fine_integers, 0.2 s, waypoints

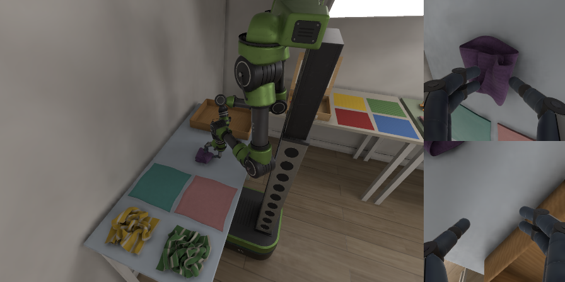R 298 -119 893, 7 -6 -100, 70 -70 9, 70, tips 0 -44 145, 12 43 146, -12 43 147. L 322 53 860, 51 -9 -85, -84 14 -52, 40, tips 0 29 145, 12 -28 147, -12 -28 147. Base. Camera -19 896 1760, 27 -70 -66, -93 -36 0
29840,-11857,89250,28255,11697,589,7031,0,-4427,14549,1151,4329,14646,-1152,4300,14661,32150,5310,86027,-17586,20873,-5876,4031,0,2947,14549,1151,-2811,14697,-1151,-2778,14674,0,0,0

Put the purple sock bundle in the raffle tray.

29832,-11853,89252,28259,11699,585,7054,0,-4421,14494,1151,4397,14689,-1151,4291,14669,32100,5283,86180,-17693,21003,-5679,4040,0,2943,14545,1152,-2899,14673,-1151,-2873,14648,12,12,1
